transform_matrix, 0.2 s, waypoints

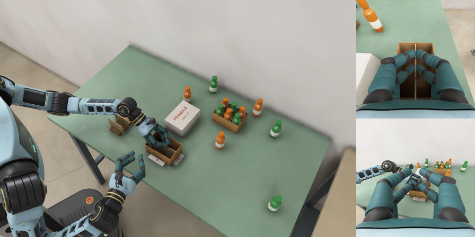R 400 -254 261, 79 60 -7, 60 -80 -8, 14, tips 19 -15 131, 19 15 131, -19 15 131, -19 -15 131. L 560 -156 77, 32 -76 -57, -92 -39 0, 0, tips 19 7 130, 19 -6 130, -19 -8 131, -19 8 131. Base. Camera 283 -731 1141, 30 50 -81, 84 -54 -2
right matrix: 0.103 0.599 0.794 0.400 -0.019 -0.797 0.604 -0.254 0.995 -0.077 -0.070 0.261; gripper: 0.014; thumb: 0.019 -0.015 0.131; index: 0.019 0.015 0.131; middle: -0.019 0.015 0.131; ring: -0.019 -0.015 0.131
left matrix: 0.226 -0.920 0.320 0.560 -0.521 -0.392 -0.758 -0.156 0.823 0.005 -0.568 0.077; gripper: 0.000; thumb: 0.019 0.007 0.130; index: 0.019 -0.006 0.130; middle: -0.019 -0.008 0.131; ring: -0.019 0.008 0.131
base: 0.000 0.000 0.000

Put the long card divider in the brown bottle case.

right matrix: 0.102 0.599 0.794 0.400 -0.018 -0.797 0.604 -0.255 0.995 -0.076 -0.070 0.260; gripper: 0.013
left matrix: 0.227 -0.920 0.319 0.559 -0.522 -0.392 -0.758 -0.157 0.822 0.006 -0.569 0.076; gripper: 0.008; thumb: 0.019 0.014 0.131; index: 0.019 -0.013 0.131; middle: -0.019 -0.014 0.131; ring: -0.019 0.014 0.131
